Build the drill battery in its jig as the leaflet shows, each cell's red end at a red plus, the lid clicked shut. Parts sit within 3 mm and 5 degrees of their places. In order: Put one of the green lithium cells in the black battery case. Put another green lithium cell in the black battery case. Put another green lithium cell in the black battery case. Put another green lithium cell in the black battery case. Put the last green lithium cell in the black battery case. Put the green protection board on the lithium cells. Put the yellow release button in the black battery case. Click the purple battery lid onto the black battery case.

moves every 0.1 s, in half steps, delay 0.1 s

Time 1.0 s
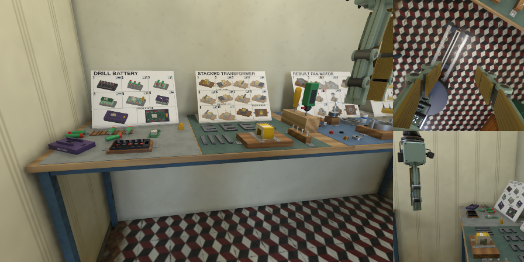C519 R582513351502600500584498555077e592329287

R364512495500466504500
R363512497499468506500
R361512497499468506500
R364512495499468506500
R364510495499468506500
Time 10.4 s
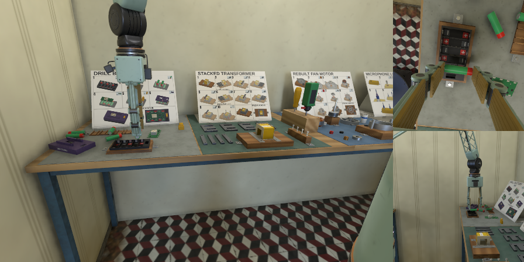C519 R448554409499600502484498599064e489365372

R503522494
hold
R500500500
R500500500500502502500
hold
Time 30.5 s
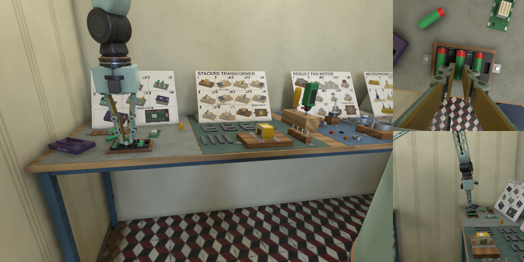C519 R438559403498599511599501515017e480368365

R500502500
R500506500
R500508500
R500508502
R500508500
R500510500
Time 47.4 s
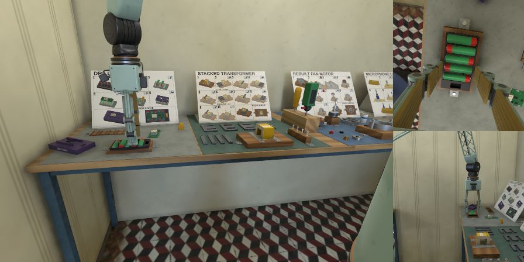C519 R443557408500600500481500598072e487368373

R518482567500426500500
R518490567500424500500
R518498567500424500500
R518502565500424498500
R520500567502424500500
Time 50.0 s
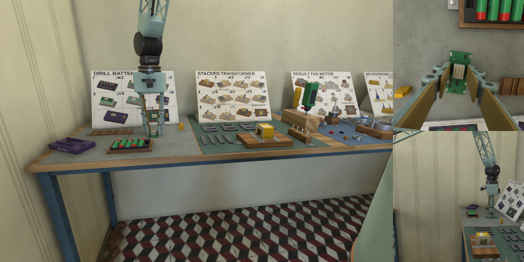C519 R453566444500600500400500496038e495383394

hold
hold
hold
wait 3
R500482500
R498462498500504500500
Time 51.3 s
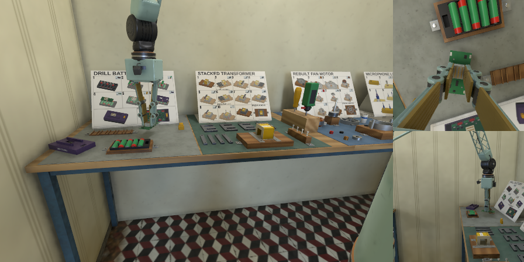C519 R448554433499600501407499536023e494372385

R468502432498574500500
R468500434498574502500
R468502432498576502500
R468500432498576502500
R468504434498574500500
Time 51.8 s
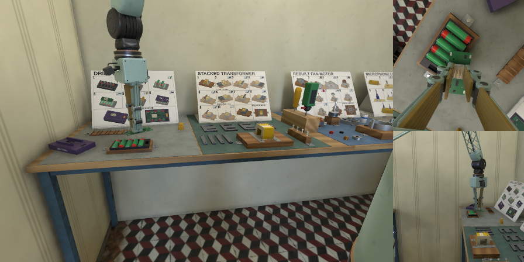C519 R440554416500600501450499586023e487369374

R471510440498566500500
R479516457498548500500
R489518476498528502500
R497512492
hold
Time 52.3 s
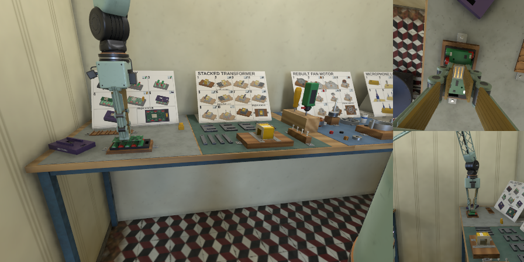C519 R435558406500600501485499599023e482371369

hold
hold
R500502500
R500504498
R500506498
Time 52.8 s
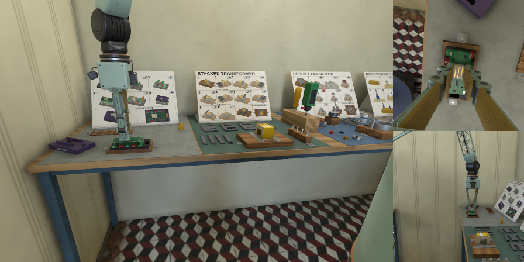C519 R435558406500600500484500599023e482371370

R500508500
R500508500
R500508500
hold
R500504500
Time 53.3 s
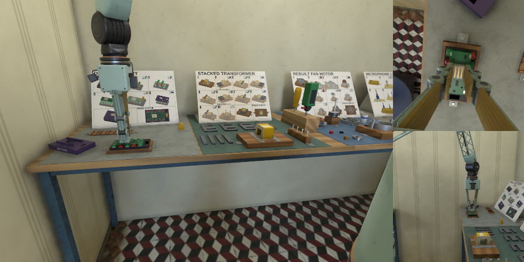C519 R435560406500600500484500599023e481372370

hold
hold
hold
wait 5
R500500500500500500510
R500500500500500500509
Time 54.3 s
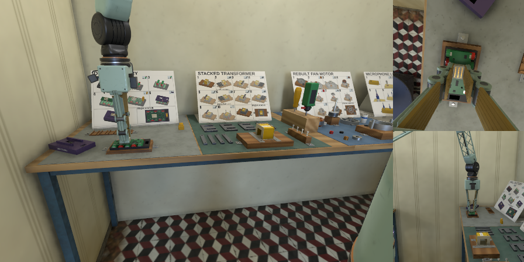C519 R435560406500600500484500599023e481373370

hold
hold
R500494500
R500476502
R509460509500508500500
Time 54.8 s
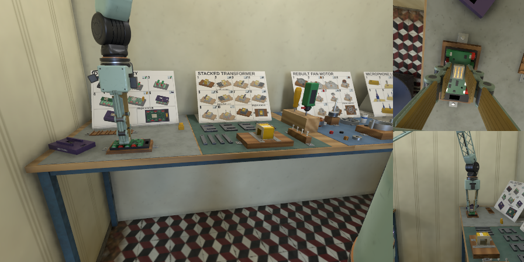C519 R435559406500600500484500599032e482371370

R532456536500530500500
R557464563500550500506
R572480582498562500500
R576494586498568500500
R576502588500570500500
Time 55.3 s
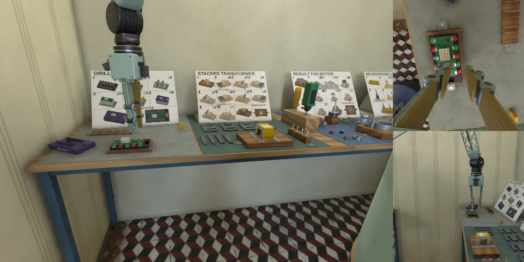C519 R447551419499600500521500598038e494366378

R578500588500570500500
R578500586500568498500
R578500588500568498500
R576502588502568498500
R576502586502568498500
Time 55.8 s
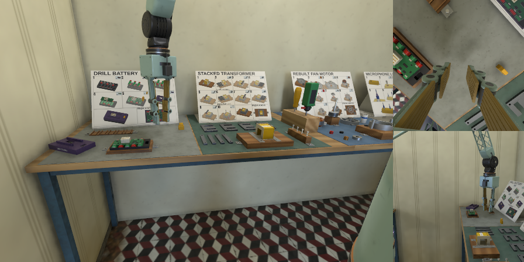C519 R466551442499600499574502567038e508368393

R571508579502564498500
R560512570502554498500
R542518548502536498500
R523520527502520498500
R509514509504508497500
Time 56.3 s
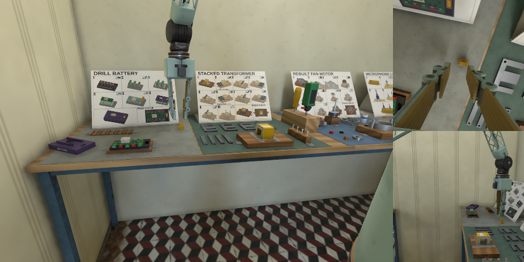C519 R481554459499600499596502527038e518373403

R502506502
hold
hold
R500510500500500500500
R498522498
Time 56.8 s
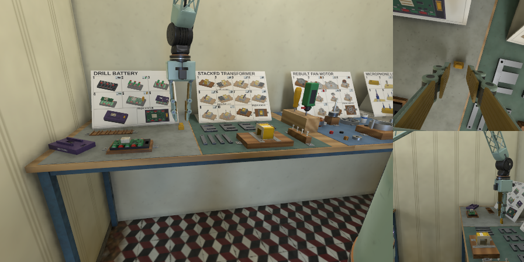C519 R482555460500600501597500525038e517373403

R500536500
R498538500
R500530500
R500518500
R500506500
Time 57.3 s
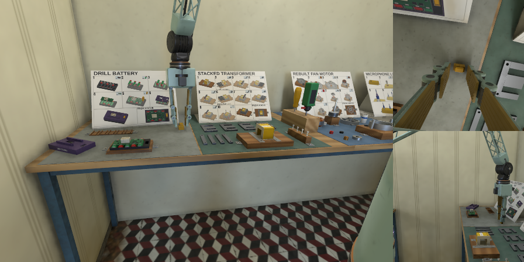C519 R482563459500600500597500525038e515379406

hold
hold
R500500500500500500481
hold
hold
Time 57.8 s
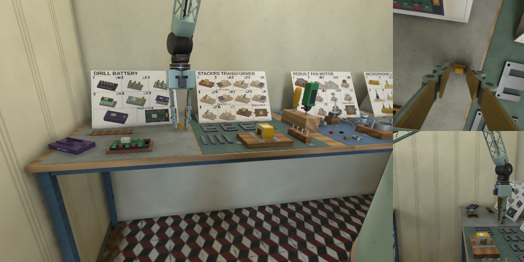C519 R482564460500600500597500525025e515379406

hold
hold
hold
R500500500500500500493
R500500500500500500504
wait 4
R500482500
R499462496500498500500
R489438478500482500500
R477436457498464498500
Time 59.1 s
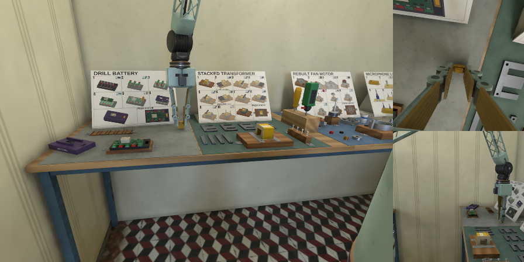C519 R481559459499600501597500526025e516373403

R462454433497444496500
R454480416495432493500
R449498409497424494500
R449500407497422494500
R449500409497424496500
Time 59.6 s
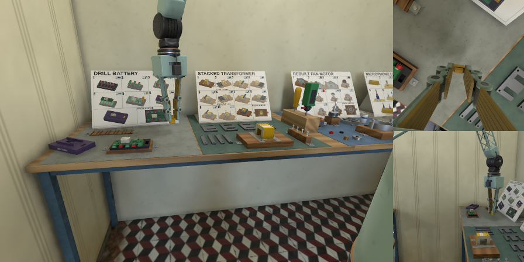C519 R471551440503600501568498573025e506366389

R449500409497424496500
R451502407499424496500
R451504409499426496500
R454512416499432496500
R461522429498440498500
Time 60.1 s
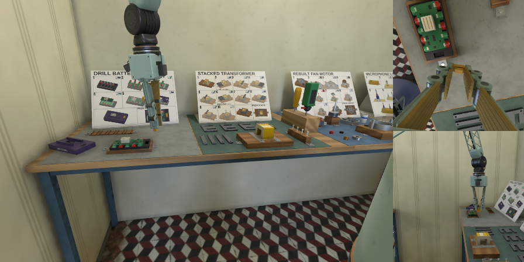C519 R458551416506600504506496600025e492363374

R475532457498464500500
R490534483
R500522500
hold
R502498500500500502500
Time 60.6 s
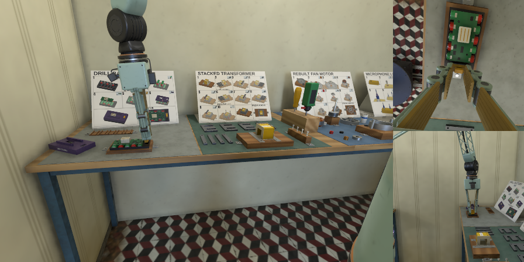C519 R454558409507600505484497599025e487367372

R500500500
hold
R500504502
R502506502
R502508502
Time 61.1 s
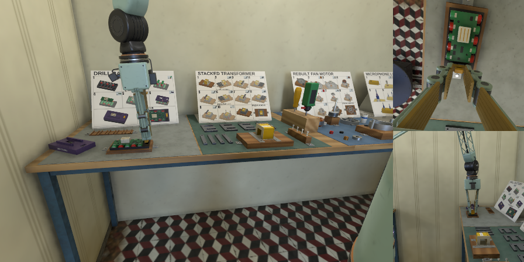C519 R454558409506600505484496599025e487367373

R500508500
R498506498
hold
R502506498495500507500
R504506502490500513500
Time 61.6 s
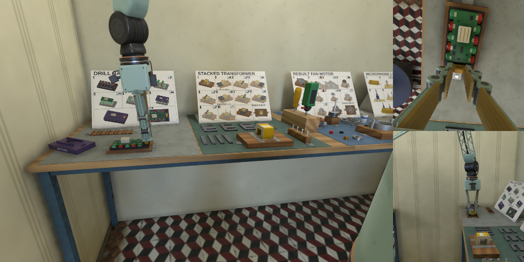C519 R454559409506600505484496599025e487368373

R506506503
R502510502495500505500
R500512500
R500510502
R500506500
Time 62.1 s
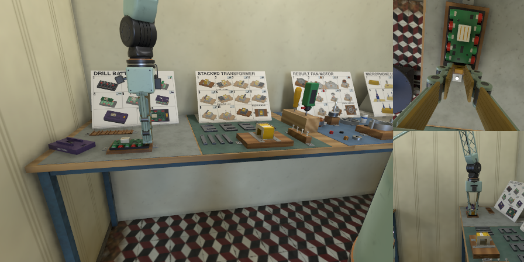C519 R455562409500600500484500599025e489369377

hold
hold
R500500500500500500510
R500500500500500500509
hold
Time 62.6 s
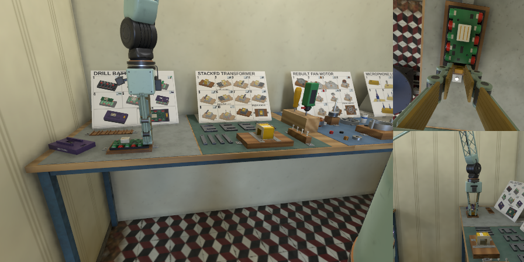C519 R455562409500600500484500599027e489369377

hold
R500498500
R500482500
R494464499
R468450498500506500500
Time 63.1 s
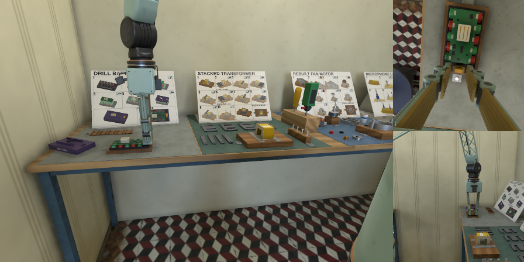C519 R455560409500600501485499599034e491367376

R434452498500514500500
R402470498498520500500
R386488496498522500524
R379502497500524500500
R378502495502524500500
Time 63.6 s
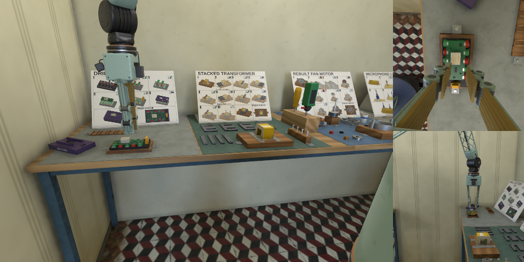C519 R434552409501600500499500600034e482369368

R380500495502524502500
R379502497500524504500
R379502497501524504500
R379504497501524504500
R386510494501522504500
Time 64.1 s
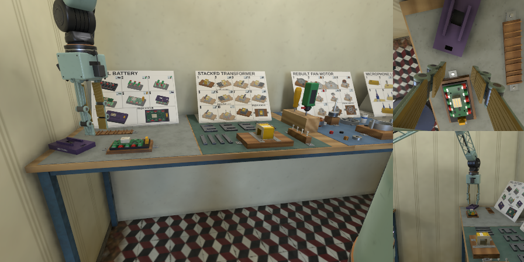C519 R403552407502600500521500598058e468383363

R400514498501520504500
R428520499501514506500
R458524501501508506500
R484516500
hold
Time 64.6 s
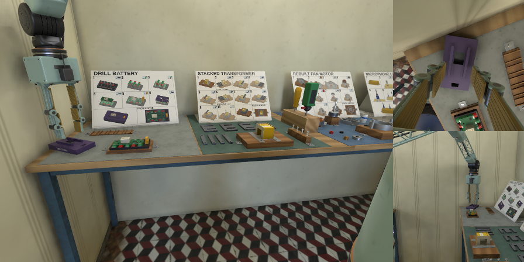C519 R384555407502600500534500594058e461395362

R500500500
hold
hold
hold
R500518500
